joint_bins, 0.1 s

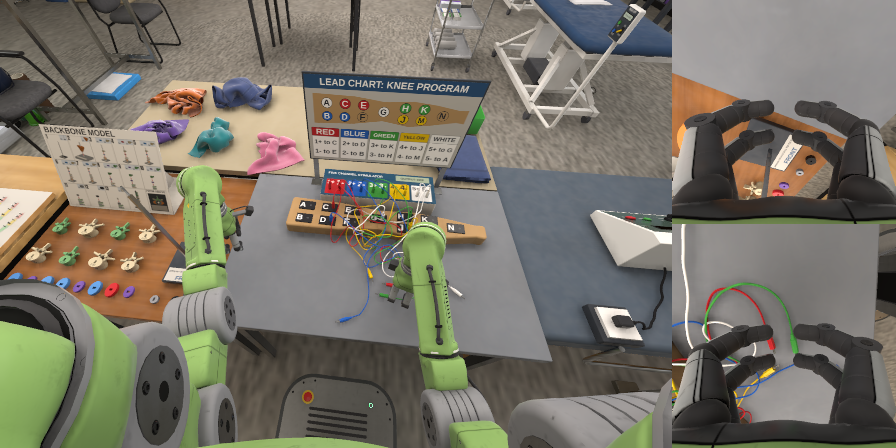R joints -10 -20 39 92 58 -145 -96, 409 -142 815, 1 0 -100, -96 29 -1, 19, tips 18 -18 131, 18 17 131, -18 18 131, -18 -18 131. L joints 22 -9 69 41 45 -126 46, 492 364 844, 0 0 -100, -92 -39 0, 20, tips 19 18 130, 18 -18 130, -18 -18 131, -18 17 131. Torso joints 706. Base. Camera 105 9 1542, 57 6 -82, 11 -99 0

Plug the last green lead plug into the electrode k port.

124 130 123 128 124 131 119 39 128 128 128 128 128 128 128 128 128 128 128 128 128 128 128 128 128 128 128 39 128 128 128 128 128 128 128 128 128 128 128 128 128 128 128 128
